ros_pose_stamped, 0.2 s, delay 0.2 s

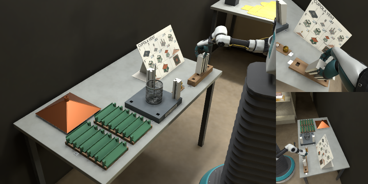R 429 -443 185, 0 0 -100, 94 -33 0, 26, tips 15 27 124, 23 68 125, 7 68 124, -10 40 61, -21 39 55. Base. Camera 267 1465 1222, 25 -77 -58, -95 -31 1
pose: {position: {x: 0.4290, y: -0.4431, z: 0.1846}, orientation: {x: 0.816, y: 0.577, z: 0.000, w: 0.001}}
gripper: {position: 0.0256}
thumb: {thumb_x: 0.0150, thumb_y: 0.0274, thumb_z: 0.1236}
index: {index_x: 0.0234, index_y: 0.0682, index_z: 0.1250}
middle: {middle_x: 0.0065, middle_y: 0.0678, middle_z: 0.1245}
ring: {ring_x: -0.0096, ring_y: 0.0396, ring_z: 0.0606}
little: {little_x: -0.0207, little_y: 0.0392, little_z: 0.0549}
base: {forward: 0.0000, left: 0.0000, turn_left: 0.000}

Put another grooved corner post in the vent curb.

pose: {position: {x: 0.4290, y: -0.4435, z: 0.2108}, orientation: {x: 0.816, y: 0.578, z: 0.000, w: 0.001}}
gripper: {position: 0.0102}
thumb: {thumb_x: 0.0169, thumb_y: 0.0444, thumb_z: 0.1186}
index: {index_x: 0.0224, index_y: 0.0591, index_z: 0.1230}
middle: {middle_x: 0.0055, middle_y: 0.0598, middle_z: 0.1225}
ring: {ring_x: -0.0095, ring_y: 0.0405, ring_z: 0.0570}
little: {little_x: -0.0210, little_y: 0.0403, little_z: 0.0523}
